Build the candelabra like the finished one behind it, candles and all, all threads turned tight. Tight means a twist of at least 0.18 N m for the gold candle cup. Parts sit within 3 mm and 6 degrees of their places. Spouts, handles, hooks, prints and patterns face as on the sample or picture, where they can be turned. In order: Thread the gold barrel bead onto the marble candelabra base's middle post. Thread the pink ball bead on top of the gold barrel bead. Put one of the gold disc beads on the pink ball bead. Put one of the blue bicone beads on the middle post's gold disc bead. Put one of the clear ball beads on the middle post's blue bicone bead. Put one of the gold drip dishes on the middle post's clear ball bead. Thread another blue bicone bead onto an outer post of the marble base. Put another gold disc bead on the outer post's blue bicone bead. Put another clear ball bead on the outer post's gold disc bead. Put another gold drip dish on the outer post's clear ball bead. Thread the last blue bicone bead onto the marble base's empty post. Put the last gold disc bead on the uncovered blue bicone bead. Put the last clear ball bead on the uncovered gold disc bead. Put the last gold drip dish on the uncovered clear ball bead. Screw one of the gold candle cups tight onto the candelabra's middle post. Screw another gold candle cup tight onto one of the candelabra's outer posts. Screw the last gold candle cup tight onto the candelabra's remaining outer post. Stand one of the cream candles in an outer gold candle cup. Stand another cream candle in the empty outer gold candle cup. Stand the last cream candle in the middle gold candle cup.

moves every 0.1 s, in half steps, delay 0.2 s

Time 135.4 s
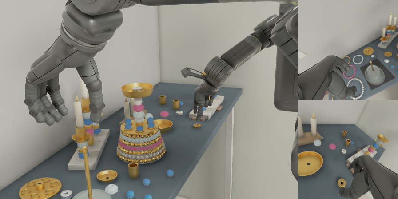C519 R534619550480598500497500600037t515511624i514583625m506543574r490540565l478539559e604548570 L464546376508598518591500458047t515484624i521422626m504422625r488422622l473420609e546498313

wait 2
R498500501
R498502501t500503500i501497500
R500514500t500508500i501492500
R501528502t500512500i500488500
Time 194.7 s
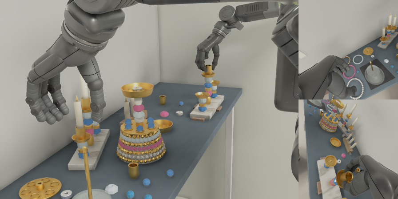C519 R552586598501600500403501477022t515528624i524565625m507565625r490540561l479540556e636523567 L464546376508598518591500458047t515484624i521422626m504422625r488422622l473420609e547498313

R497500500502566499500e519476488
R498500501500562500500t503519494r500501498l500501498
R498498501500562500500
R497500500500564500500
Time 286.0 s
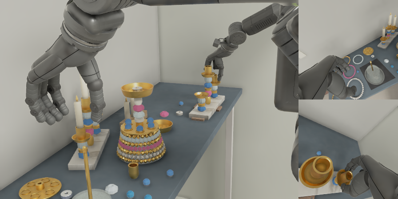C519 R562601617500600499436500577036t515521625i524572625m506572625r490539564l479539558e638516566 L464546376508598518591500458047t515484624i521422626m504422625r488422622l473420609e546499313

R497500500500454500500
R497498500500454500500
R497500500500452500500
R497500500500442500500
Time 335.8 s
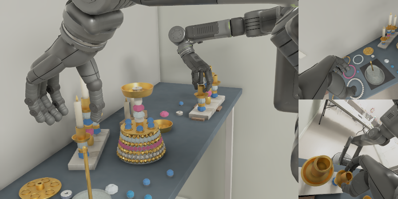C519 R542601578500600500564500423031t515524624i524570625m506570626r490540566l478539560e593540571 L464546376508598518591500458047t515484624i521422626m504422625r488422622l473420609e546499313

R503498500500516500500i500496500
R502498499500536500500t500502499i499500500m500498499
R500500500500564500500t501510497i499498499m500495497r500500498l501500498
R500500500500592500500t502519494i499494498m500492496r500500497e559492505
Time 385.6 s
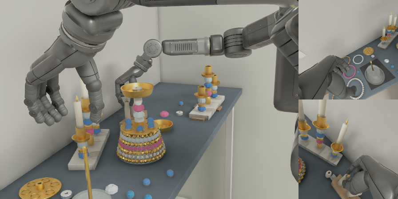C519 R469605555498598480400499505006t515531624i516559625m506544571r490540563l479539557e571555560 L463546376508598518591500458047t515484624i521422626m504422625r488422622l473420609e546499313

hold
R501506502500500500500m500500497r500501497l500501498
hold
Rm500500497r500501498l500501498
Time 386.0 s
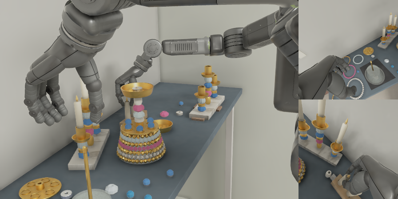C519 R469605555499598480400500505006t515530624i516559625m507544568r490540559l479539554e571555560 L464546376508598518591500458047t515484624i521422626m504422625r488422622l473420609e546499313

R504502502
R504482502
R501462502m500501498r500501499l500501499
R501448502
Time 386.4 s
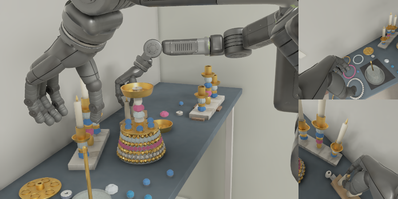C519 R469604555499598480400500505006t515531624i516560625m507544564r490541557l478541552e571555560 L464546376508598518591500458047t515484624i521422626m504422625r488422622l473420609e546499313

R510448503
R536452507r499502499
R562454515
R585460525
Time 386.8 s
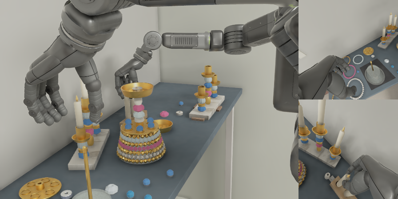C519 R470596555499598480400500505007t515531624i516560625m507545563r490542556l478542551e572552562 L463546376508598518591500458047t515484624i521422626m504422625r488422622l473420609e546499313

R594462531499498498500
R598462535
R596462532e594464523
R596462532498498501500e595460518
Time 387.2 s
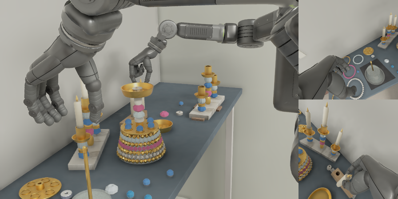C519 R485587559499598481400500505007t515531624i516560625m507545562r490543556l478542551e588548568 L463546376508598518591500458047t515484624i521422626m504422625r488422622l473420609e546499313

R597462531e597458511
R597466531
R597470531
R598468535499498498500
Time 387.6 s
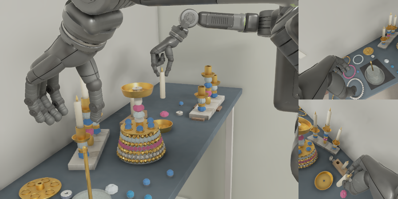C519 R505580566498598480400499504007t515531624i516560625m507545562r490543556l478542551e608541572 L464546376508598518591500458047t515484624i521422626m504422625r488422622l473420609e546499313

R595468535
R591474533
R586484529
R568498523
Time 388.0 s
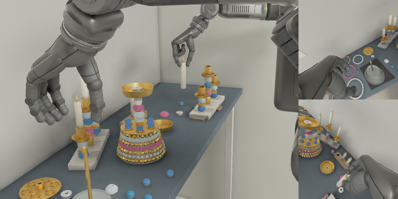C519 R526573573499598480400499504007t515531624i516560625m507545562r490543556l478542551e627530570 L464546376508598518591500458047t515484624i521422626m504422625r488422622l473420609e546499313

R547508514
R523508507
R505504504
hold
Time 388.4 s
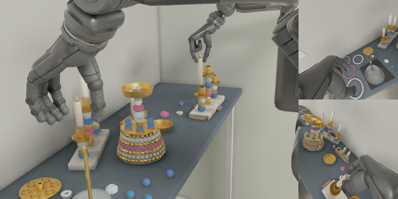C519 R541572577499598480400499504007t515531624i516560625m507545562r490543556l478542551e639519566 L464546376508598518591500458047t515484624i521422626m504422625r488422622l473420609e546499313

hold
hold
hold
hold
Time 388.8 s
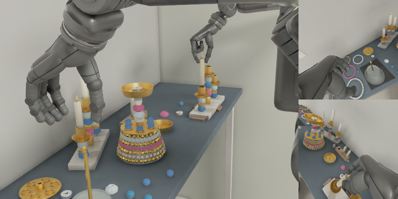C519 R542573578499598480400500503007t515531624i516560625m507545562r490543556l478542551e640519566 L464546376508598518591500458047t515484624i521422626m504422625r488422622l473420609e546499313

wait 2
R494504499
R494510499
R496512498
R497510500
R498508501
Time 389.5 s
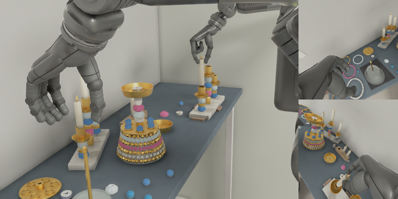C519 R541574577499598480400500503007t515531624i516560625m507545562r490543556l478542551e639519566 L464546376508598518591500458047t515484624i521422626m504422625r488422622l473420609e546499313

R498508501
hold
hold
hold
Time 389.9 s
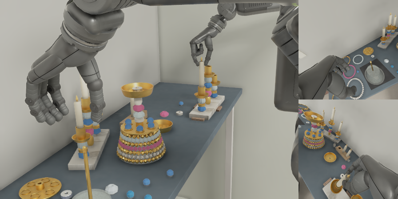C519 R541576577499598480400500504007t515531624i516560625m507545562r490543556l478542551e639519566 L464546376508598518591500458047t515484624i521422626m504422625r488422622l473420609e546499313

R498508501
R498516501
R497522500
R497520500
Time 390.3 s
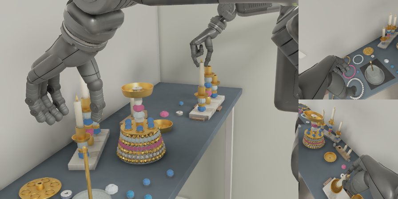C519 R542577577499598480400500503007t515531624i516560625m507545562r490543556l478542551e639519566 L464546376508598518591500458047t515484624i521422626m504422625r488422622l473420609e546499313

R498512501
hold
hold
hold
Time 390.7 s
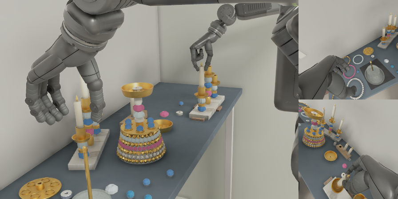C519 R541580577499598480400500503007t515531624i516560625m507545562r490543556l478542551e638520566 L464546376508598518591500458047t515484624i521422626m504422625r488422622l473420609e546499313

Rt501510497i502491497
R497500500500502500500t501500500i500499500
Rt500499500i500501500
R498496501t500499500i500501500
R500476500t500498500i500502500
R498456501t500498500i500502500
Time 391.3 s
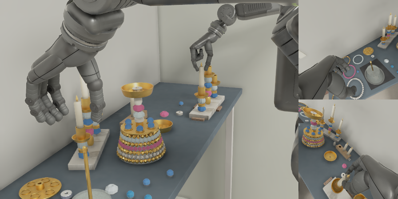C519 R541580577499598480400500504009t516529624i516561625m507545562r490543556l478542551e639520566 L464546376508598518591500458047t515484624i521422626m504422625r488422622l473420609e546499313

R494448502t500492500i500510500m500499504r500498504l500499503
R484452502500504500500t500489500i500513500r500499504
R464458505500514500500m500498508r500498507l501498506
R443466508499526498500i500506500m500499507r500500504l501499503
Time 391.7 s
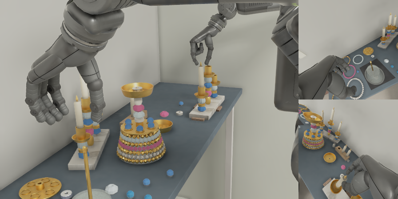C519 R541573578499598480400500504014t515526624i516565625m507544563r490542556l478541551e639519566 L464546376508598518591500458047t515484624i521422626m504422625r488422622l473420609e546499313

R432482510499534498500m500500506r500500503l500500503
R428496508500538500500r500500502l500500502
R421512506502538499500m499501502r500500502
R412518505501538502500r500500502e424548516
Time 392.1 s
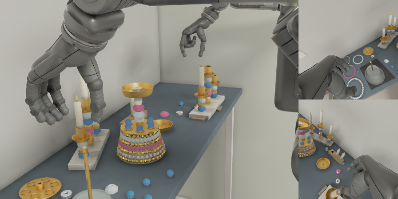C519 R531566579496598480402500520028t515517624i516576625m507543572r490541563l478540557e633525569 L464546376508598518591500458047t515484624i521422626m504422625r488422622l473420609e546499313

R403530502500538500500m500500501l501500501e411550513
R402540500500538500500r500499501
R402552498502538499500
R408556498503538500500r500499501
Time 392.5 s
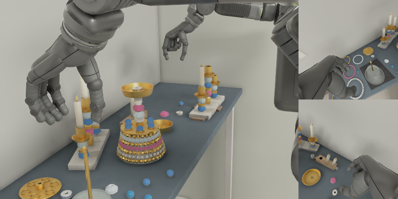C519 R514570580491598482411500546029t515516624i516577625m506544574r490541565l478540558e617535572 L464546376508598518591500458047t515484624i521422626m504422625r488422622l473420609e546499313

R415560495503538500500
R424562493500538500500
R433562491500538500500
R441558493502534499500
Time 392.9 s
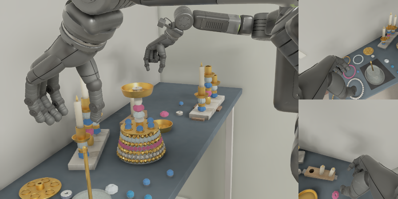C519 R494581580487598485427500568029t515516624i516577625m506543574r490540566l479540559e597545571 L464546376508598518591500458047t515484624i521422626m504422625r488422622l473420609e546499313

R454550493503528500500
R469538496501520502500
R486522498500510500500
R497508500
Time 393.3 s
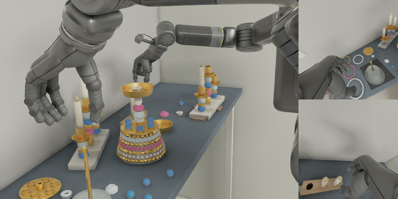C519 R481593578484598489445500584029t515516624i516577625m506543574r490540566l479540559e582553565 L463546376508598518591500458047t515484624i521422626m504422625r488422622l473420609e546499313

hold
hold
hold
hold
R501500502
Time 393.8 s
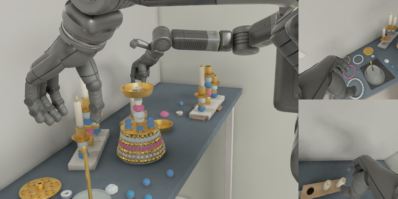C519 R480596578483598490449500586029t515516624i516577625m506543574r490540566l479540559e580554564 L463546376508598518591500458047t515484624i521422626m504422625r488422622l473420609e546499313

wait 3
R503524500t500506500i500495500
R504546499t500511500i500489500
R503550498t500512500i500488500
R503536500t500510500i500488500e502508496
R501518502501502502500t500508500i500495500
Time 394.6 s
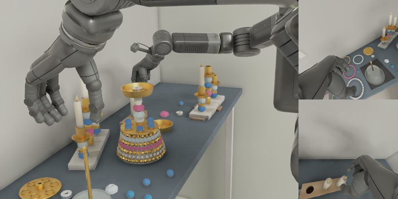C519 R480600578483598490449500586021t515522624i516572626m506543574r490540566l479540559e580556563 L463546376508598518591500458047t515484624i521422626m504422625r488422622l473420609e546499313

R501506502t500503500i500496500
R500502500500502500500t500501499i501495498
Rt501508497i502487496m500500497r500501498l500500499
R500500500500502500500t501516494i503481493r500500497l500500497
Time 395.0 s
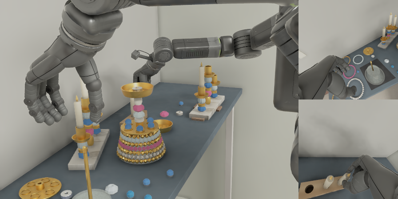C519 R480605578483598490450499586008t516531625i516563626m506543574r490540566l479540559e581557563 L463546376508598518591500458047t515484624i521422626m504422625r488422622l473420609e546499313

R501500502t502519493i503482493m500500497r500500497
Rm500500497r500500497l501501498
Rt501518494i502482493m500500497r500500497l501501498
Ri502482493m500500497r500500497l501501498
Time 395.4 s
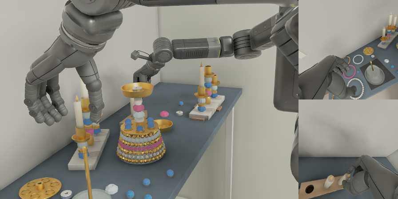C519 R480605577483598491450500587006t516531624i516560625m507543571r490540563l478540557e580558563 L463546376508598518591500458047t515484624i521422626m504422625r488422622l473420609e546499313

Rm500500497r500500497l500500498
R500496500
R500476500t502518494m500500497r500501497l500500498
R500454500
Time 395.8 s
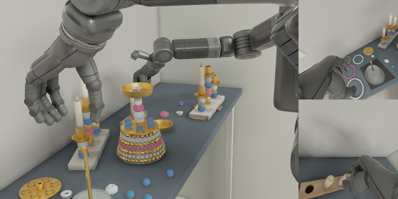C519 R480605577483598491450500587006t515531624i516560625m507544568r490540560l479541554e581558563 L463546376508598518591500458047t515484624i521422626m504422625r488422622l473420609e546499313

R502444503500502500500m500500497l500501498
R509446505
R533452517497508500500m500501498r500501499
R560456535500516500500
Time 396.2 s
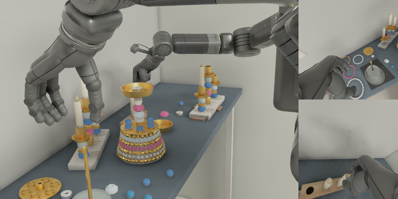C519 R480598578483598491451499587006t515531624i516560625m507544565r490541557l478541552e580555564 L463546376508598518591500458047t515484624i521422626m504422625r488422622l473420609e546499313

R584464546500522500500
R594472549500524500500r499501499e575470525
R598476551499524498500
R596476552499520498500
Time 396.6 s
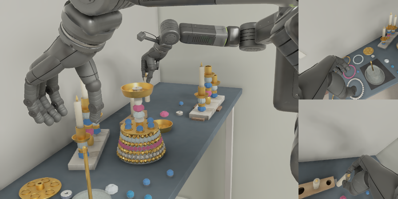C519 R491589583482598493460499591007t516531624i516560625m507545563r490542556l478542551e589551567 L463546376508598518591500458047t515484624i521422626m504422625r488422622l473420609e546499313

R594474553500516500500
R594472553500514500500
R593470552499514498500
R592470553499514498500
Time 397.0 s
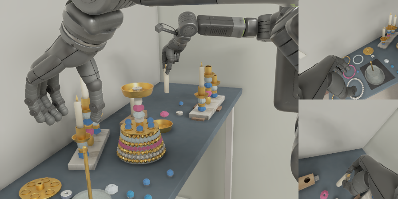C519 R511584594481598495474500597007t516531624i516560625m507545563r489542556l478542551e606544571 L464546376508598518591500458047t515484624i521422626m504422625r488422622l473420609e546499313

R593472552500518500500
R594470549500522500500
R594470546500526500500
R596472545499528498500
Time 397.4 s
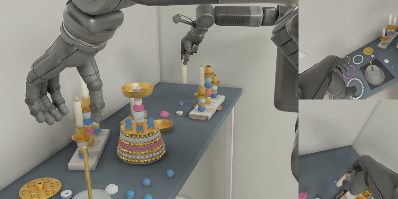C519 R530578605480598497485500599007t516531624i516560625m507545563r489542556l478542551e623534571 L464546376508598518591500458047t515484624i521422626m504422625r488422622l473420609e546499313

R595478541499530498500
R588488535500528500500
R568500526500522500500
R547508519500516500500
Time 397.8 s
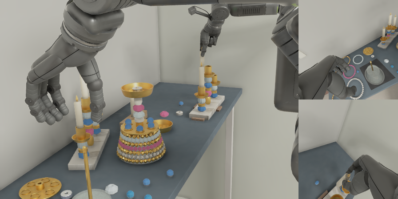C519 R551573614480598501505500600007t516531624i516560625m507545563r489542556l478542551e636522568 L464546376508598518591500458047t515484624i521422626m504422625r488422622l473420609e546499313

R523508510
hold
hold
hold
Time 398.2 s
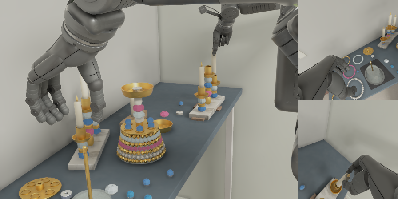C519 R562574619480598503516500599007t516531624i516560625m507545563r489542556l478542551e641516565 L464546376508598518591500458047t515484624i521422626m504422625r488422622l473420609e546499313

hold
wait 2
R496500501
hold
R496498501
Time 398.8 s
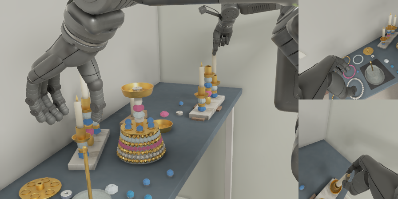C519 R562574619480598503516500599007t516531624i516560625m507545563r489542556l478542551e641516565 L464546376508598518591500458047t515484624i521422626m504422625r488422622l473420609e546499313

R497498500
hold
R499502498
R499508496
R499510496503500500500
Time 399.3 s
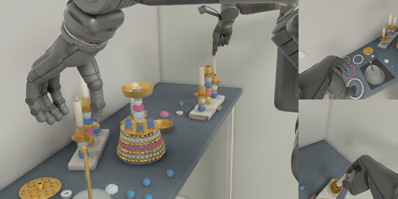C519 R562574619480598503516500599007t516531624i516560625m507545563r489542556l478542551e641516565 L464546376508598518591500458047t515484624i521422626m504422625r488422622l473420609e546499313

R499510498
R498508501
R498508501
R498506501
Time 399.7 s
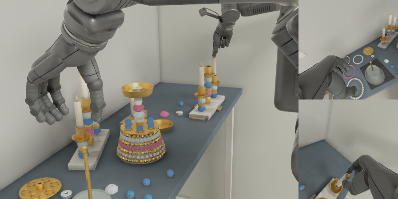C519 R562576618480598505516499599007t516531624i516560625m507545563r489542556l478542551e641516565 L464546376508598518591500458047t515484624i521422626m504422625r488422622l473420609e546499313

hold
hold
hold
R497508500
R497518500
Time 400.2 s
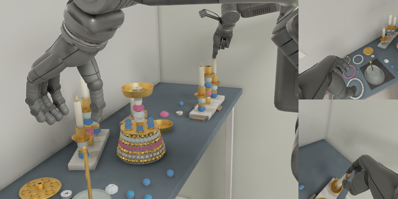C519 R562577618480598504516499599007t516531624i516560625m507545563r489542556l478542551e641516565 L464546376508598518591500458047t515484624i521422626m504422625r488422622l473420609e546499313

R497522500
R498518501
R497512500
R497504500
